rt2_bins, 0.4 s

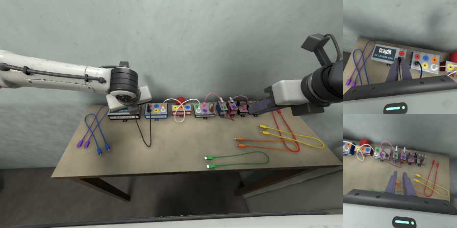R 406 -294 1038, 47 0 -88, 1 -100 0, 21. L 518 142 943, 49 18 -85, 34 -94 0, 11. Base. Head -2 50. Camera 144 -4 1339, 65 -3 -76, -4 -100 0

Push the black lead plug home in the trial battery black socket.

0 128 128 128 128 128 128 214 128 128 138 128 128 128 255 128 128 128 128 128
